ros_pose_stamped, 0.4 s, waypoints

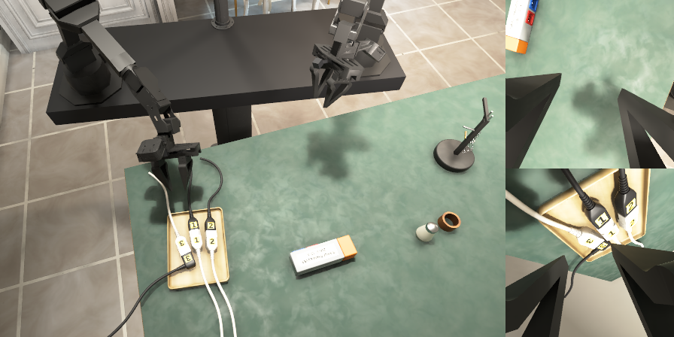R 550 -171 914, 66 5 -75, 13 97 18, 35. L 447 200 1067, 35 -24 -91, -93 -22 -30, 46. Camera 967 -32 1644, -52 6 -85, 13 99 -1
right_pose: {position: {x: 0.5499, y: -0.1715, z: 0.9139}, orientation: {x: 0.093, y: 0.932, z: 0.064, w: 0.346}}
right_gripper: {position: 0.0349}
left_pose: {position: {x: 0.4471, y: 0.1998, z: 1.0674}, orientation: {x: -0.750, y: 0.626, z: -0.214, w: 0.020}}
left_gripper: {position: 0.0455}

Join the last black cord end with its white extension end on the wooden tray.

right_pose: {position: {x: 0.4752, y: -0.2019, z: 0.9739}, orientation: {x: 0.278, y: 0.929, z: 0.144, w: 0.199}}
right_gripper: {position: 0.0344}
left_pose: {position: {x: 0.4472, y: 0.1995, z: 1.0680}, orientation: {x: -0.748, y: 0.629, z: -0.212, w: 0.018}}
left_gripper: {position: 0.0454}
